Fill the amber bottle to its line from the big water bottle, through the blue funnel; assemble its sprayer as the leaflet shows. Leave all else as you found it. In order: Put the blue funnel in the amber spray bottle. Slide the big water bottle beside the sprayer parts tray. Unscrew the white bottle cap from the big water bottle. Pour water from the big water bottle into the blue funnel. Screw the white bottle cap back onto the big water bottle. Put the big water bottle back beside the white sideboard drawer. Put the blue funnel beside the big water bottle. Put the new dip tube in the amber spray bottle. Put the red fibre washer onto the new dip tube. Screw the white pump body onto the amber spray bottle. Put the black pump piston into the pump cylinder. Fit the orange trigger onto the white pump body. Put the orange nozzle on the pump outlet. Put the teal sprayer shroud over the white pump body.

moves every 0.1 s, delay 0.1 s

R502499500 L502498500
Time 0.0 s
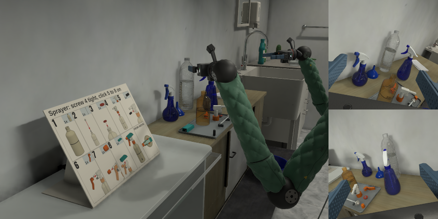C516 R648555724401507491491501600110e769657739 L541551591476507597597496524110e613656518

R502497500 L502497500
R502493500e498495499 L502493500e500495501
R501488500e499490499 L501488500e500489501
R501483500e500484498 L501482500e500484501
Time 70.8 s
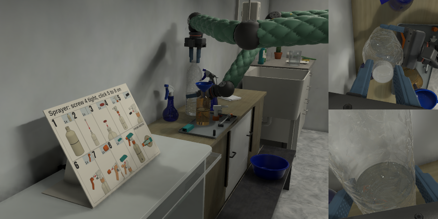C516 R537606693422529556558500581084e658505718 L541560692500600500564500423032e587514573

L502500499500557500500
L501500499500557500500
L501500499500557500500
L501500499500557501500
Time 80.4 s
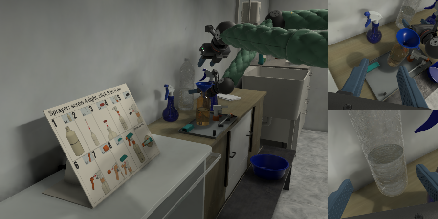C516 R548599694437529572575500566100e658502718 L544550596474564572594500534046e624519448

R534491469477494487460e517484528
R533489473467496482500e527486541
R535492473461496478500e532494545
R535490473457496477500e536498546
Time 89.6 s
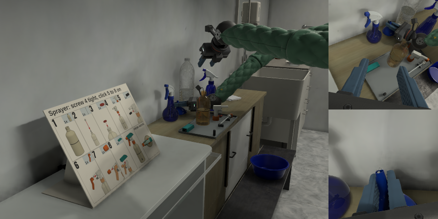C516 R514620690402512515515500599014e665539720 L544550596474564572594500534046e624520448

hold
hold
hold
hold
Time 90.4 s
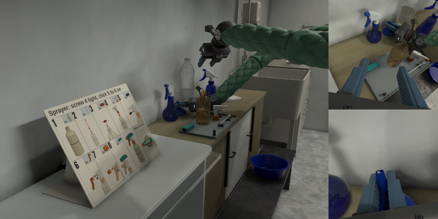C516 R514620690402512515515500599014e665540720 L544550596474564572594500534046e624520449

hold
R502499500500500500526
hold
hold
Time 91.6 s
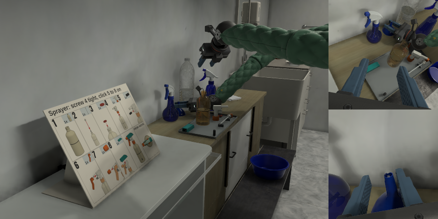C516 R514620690402512515515500599040e666540720 L544550596474564572594500534046e624520449

hold
R509486500
R518474498498500500504
R532466494491500497500e512475529
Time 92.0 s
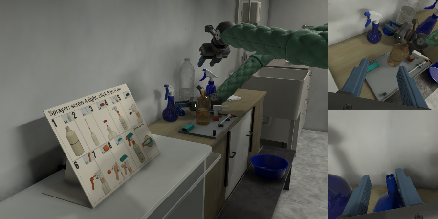C516 R517615690402512515515501599040e667536725 L544550596474564572594500534046e624520449

R544468486482501494500e517474534
R554472479472502490500e525478539
R561480473464503487500e529487538
R564485472461504486500e531491536
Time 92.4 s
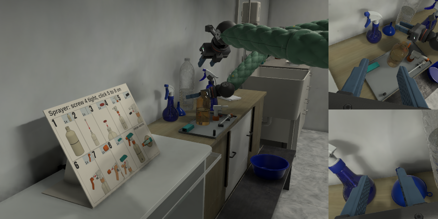C516 R537605682405529510520533592044e678525742 L544550596474564572594500534046e625520448

R566489473461506485500e529494531
R567493476462509484500
R569495478463511482500
R572498479464513481500e530505523
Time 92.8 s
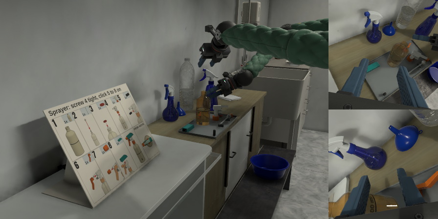C516 R564602671414551500541568561044e692524755 L544550596474564572594500534046e624520449

R571501481466515480500e529505521
R568505483466516479500e528509518
R562508486467516478500e528513516
R545514492469517478500e521512511
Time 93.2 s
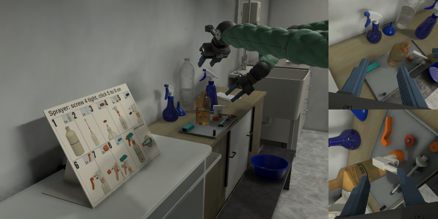C516 R588603665428568489566573520044e703526763 L544550596474564572594500534046e624520449

R530522499469519477500e514512506
R504532509472521476500e500512497
R484538517475521475500
R477533518481517479500
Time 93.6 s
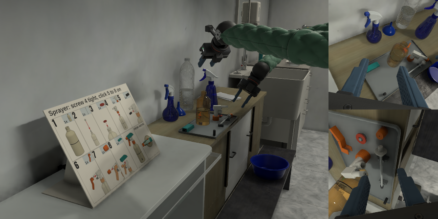C516 R594616666450583474585542468044e708532765 L544550596474564572594500534046e624520449

R483523513487512486500 L501499500
R493510507494506493500
R499502503
R502498500500500500500
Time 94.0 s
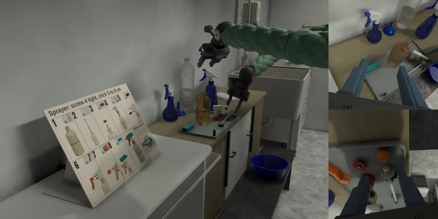C516 R589623670458585469586526455044e706534763 L544550596474564572594500534046e624520449

hold
R501499500
hold
R500499501
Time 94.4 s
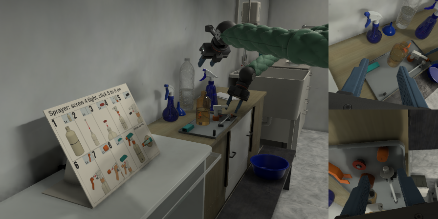C516 R589623670458585469586526455044e706534763 L544550596474564572594500534046e624520449

R500500500
hold
hold
hold
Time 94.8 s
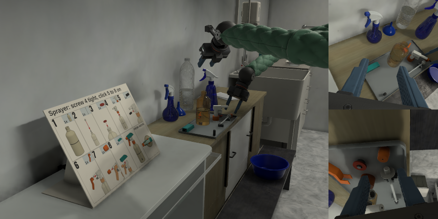C516 R589623670458585469586526455044e706535762 L544550596474564572594500534046e625520449

R500506498500500500478
R499513496
R499517495
R499514497
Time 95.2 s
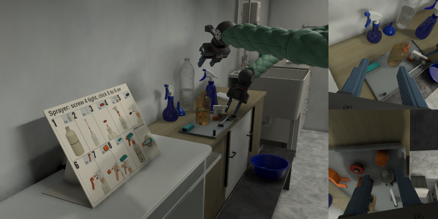C516 R588627669458585469586526455022e704537761 L544550596474564572594500534046e624520449

R500509499
hold
hold
R502498500500500501478
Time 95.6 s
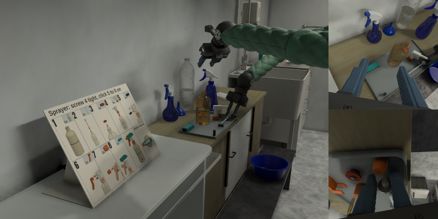C516 R588630668458585469586526455022e704539760 L544550596474564572594500534046e624520449

hold
R501499500500500500500
hold
hold
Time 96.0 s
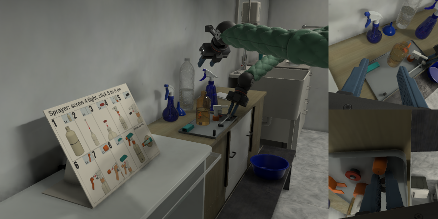C516 R588630668458585469586526455009e704539760 L544550596474564572594500534046e624520449

hold
hold
hold
R502498501
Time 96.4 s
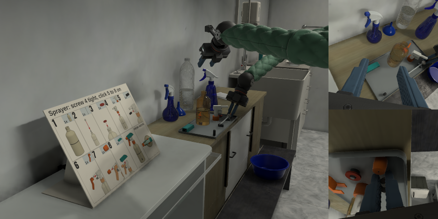C516 R588630668458585469586526455009e704539760 L544550596474564572594500534046e624520449

Re494498497
R502498500
hold
hold
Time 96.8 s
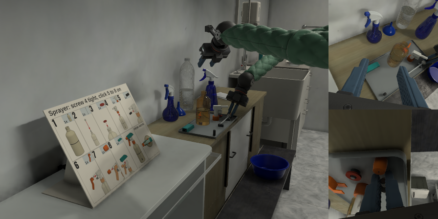C516 R588630668458585469586526455009e704538760 L544550596474564572594500534046e624520449

R502495500
R502489500
R501480500
R501471500501499501500
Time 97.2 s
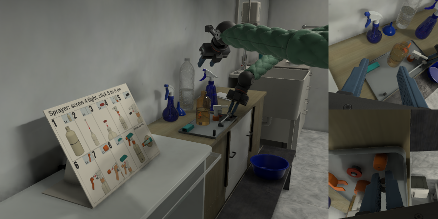C516 R588626668458585469585526455009e704536761 L544550596474564572594500534046e624520449

R500456500506494505500
R498442501511488509500e494464505
R497433500516484513500e492456504
R496429499519481515500e492453503
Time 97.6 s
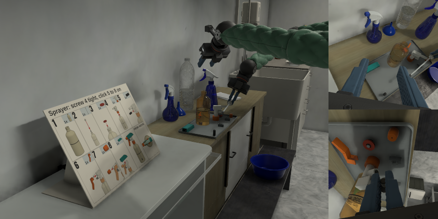C516 R587609668454584473587538468009e704528763 L544550596474564572594500534046e625520448

R496429499521480516500e492452501
R495428499521480516500e494451500 Le495502505
R496427500522480515500e494449498 Le495500505
R496427500523481514500e495447496
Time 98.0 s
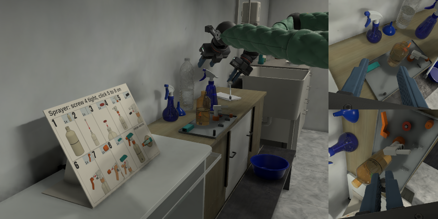C516 R585580668441579483579560507009e703507765 L544550596474564572594500534046e624520448

R497429500524482513500e495447493
R495429498525482513500e495445490
R491433496526483512500
R486439492527483512500
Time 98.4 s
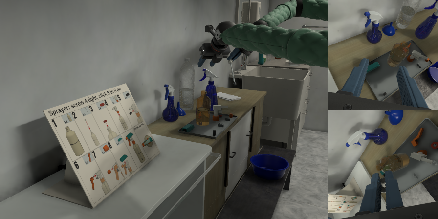C516 R582548667429570494558563553009e703479763 L544550596474564572594500534046e624520448

R477451486527484511500
R468462480528485511500
R459477472529486509500e456471454
R452490467529487509500e449478445
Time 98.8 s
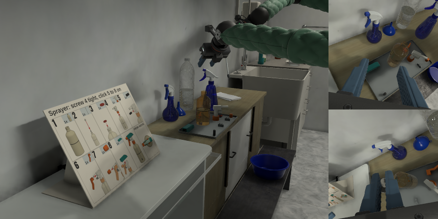C516 R569532659420561503535541584009e692463750 L544550596474564572594500534046e624520449

R451503466529487509500e447487441
R455514468529488508500e450498442
R469519478524491506500e461506455
R484520488517494504500e473511470
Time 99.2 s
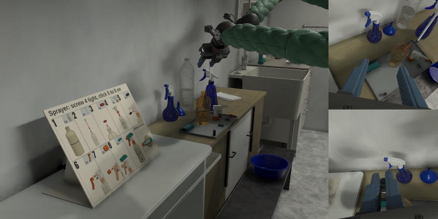C516 R550537647414550511517507598009e674458729 L544550596474564572594500534046e624520449

R496513498e484510484
R501505501502499501500e491508492
hold
hold
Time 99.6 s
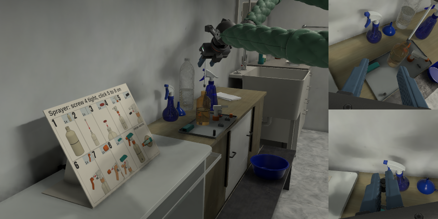C516 R549540646413547512514500599009e672459726 L544550597474564572594500534046e624519449

hold
hold
hold
hold
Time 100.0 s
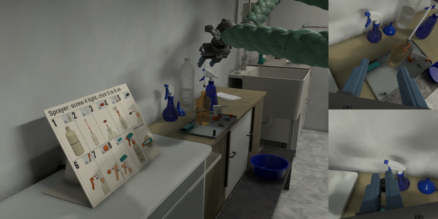C516 R548541646413547512514500599009e671459726 L544550596474564572594500534046e624519449

hold
R502504501500501501500
R501511500500501502500
R501518500
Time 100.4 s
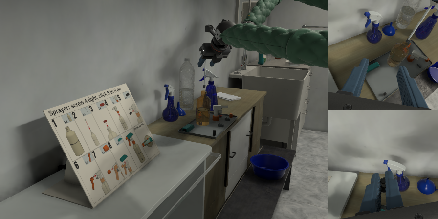C516 R548542646412546513515500599009e671460726 L544550596474564572594500534046e624519449

R501521501
R501530501
R502541501
R502548501
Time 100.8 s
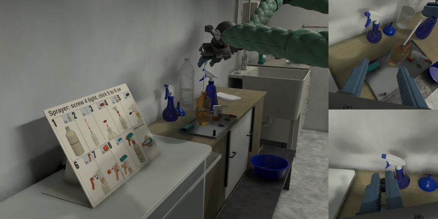C516 R548553646412546513515501599009e669467726 L544550596474564572594500534046e624519449

R502548501e486539493
R502548500e487538492
R502546500
R502537500
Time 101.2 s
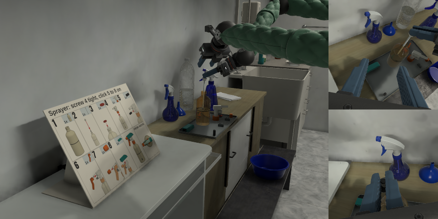C516 R548576646412546513515501599009e664485725 L544550596474564572594500534046e624519449

R502527500
R501517500
R502514500
R502507501
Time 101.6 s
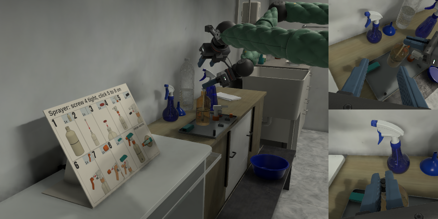C516 R548585646412546513515501599009e662493724 L544550596474564572594500534046e624519449

R502502501500500500517
hold
hold
hold
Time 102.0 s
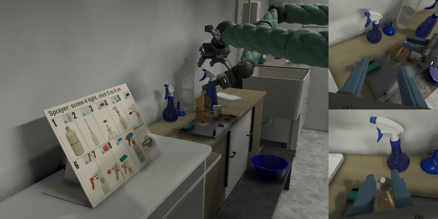C516 R548586646412546513515500599026e662493724 L544550596474564572594500534046e624519449

hold
hold
hold
hold
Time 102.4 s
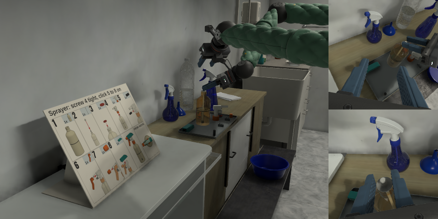C516 R548586646412546513515500599026e662493724 L544550596474564572594500534046e624519449

R502497501
hold
hold
hold
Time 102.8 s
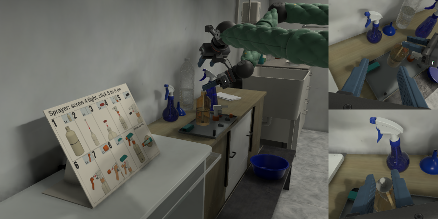C516 R548586646412546513515500599026e662493724 L544550596474564572594500534046e624519449

R507487500
R515477501500499500518
R524481510501495499500e512482515
R531496521501491497500
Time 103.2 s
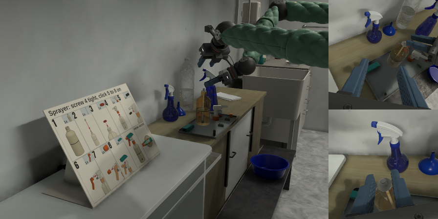C516 R553580647412546511513500599038e666487728 L544550596474564572594500534046e624519449

R536513534501488495500
R538525540501486494500
R538531543501484494500
R538532542501484494500
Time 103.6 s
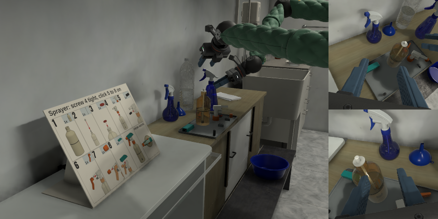C516 R568589662415553495493498600044e680487745 L544550597474564572594500534046e624520449

R537532540501484494500e532507532
R535533537501484494500
R527535529501483495500
R517539521501484495500
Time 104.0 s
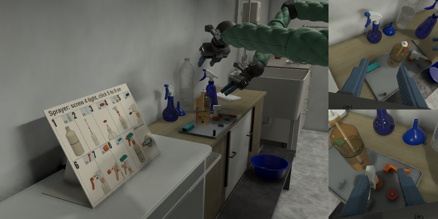C516 R580601675421558480474498597044e691488756 L544550596474564572594500534046e625519448

R501543507501483495500
R488544494500484496500
R484538488500487497500
R488525490500492498500
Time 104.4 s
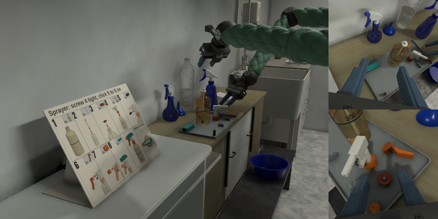C516 R579619677432563463452499588044e692499758 L544550596474564572594500534046e625519448

R494511494500496499500
hold
hold
hold
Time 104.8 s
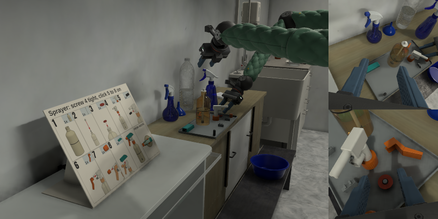C516 R577624675435564460448500585044e689505755 L544550596474564572594500534046e625519448

hold
hold
R500499500
R500499500
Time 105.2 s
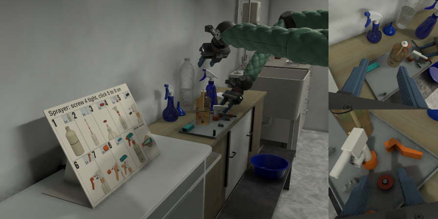C516 R576624675435564460448500585044e689505755 L544550596474564572594500534046e624519448

hold
hold
hold
R500504499
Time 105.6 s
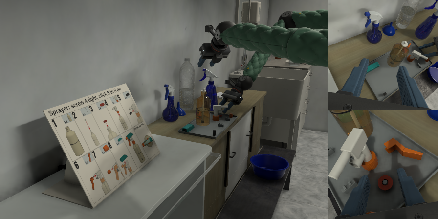C516 R576624674435564460448500585044e689505755 L544550596474564572594500534046e625519448

R499510498
R498512497
R498510498
R499505499
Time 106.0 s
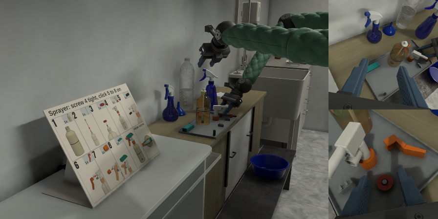C516 R575628674435564460448500585044e688508754 L544550596474564572594500534046e624519448

hold
hold
R502498500500500500460
R502499501500500500460
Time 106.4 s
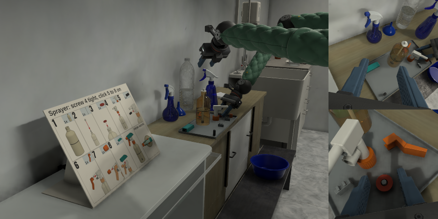C516 R575629673435564460448500585044e687510753 L544550596474564572594500534046e625519448

R501499500500500500460
R501499500500500501475
hold
R502499501500500500500
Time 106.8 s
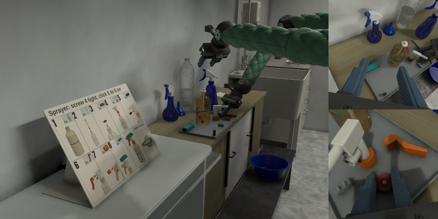C516 R575629673434564460448500585024e688511754 L544550596474564572594500534046e624519448

hold
hold
hold
R501495500
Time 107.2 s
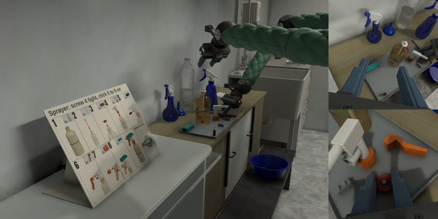C516 R575629673435564460448500585024e688510753 L544550596474564572594500534046e624519448

R501489500
R500480500
R500471501500501500500
R500457500500504500500
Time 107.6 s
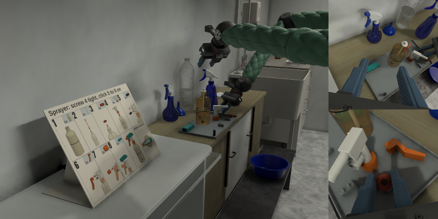C516 R575623673434564460448500586024e687503754 L544550596474564572594500534046e625519448

R499446498500507500500
R492444489500510500500
R484448478500511499500
R477457467501511499500e465455453
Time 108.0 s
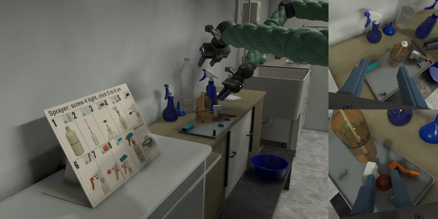C516 R571602669430564468459500591024e682481747 L544550596474564572594500534046e625519448

R472460461501512500500e463462447
R471463458500512500500e463467442
R471464459500511501500
R478472466500509501500e474482454
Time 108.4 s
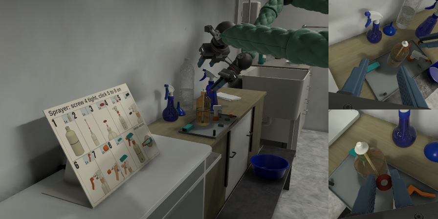C516 R559587653426565480474500597024e670465727 L544550596474564572594500534046e624519449

R486481477500506501500e483497472
R494490491e491505488
R499495498500501500500e493506492
hold
